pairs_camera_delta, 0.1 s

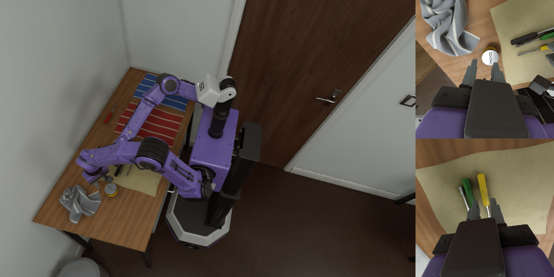R -406 104 1324, -10 41 91, 97 26 -1, 27. L -497 200 1143, -14 56 82, 67 -56 49, 35. Base. Camera 1365, 14 -56 -82

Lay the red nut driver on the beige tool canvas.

R: position x=-4 y=-20 z=-10 rotation rx=-0.6 ry=-0.5 rz=+0.0 grip=+4 | L: position x=+0 y=+0 z=+0 | base forward=+0 left=+0 turn_left=+0.0
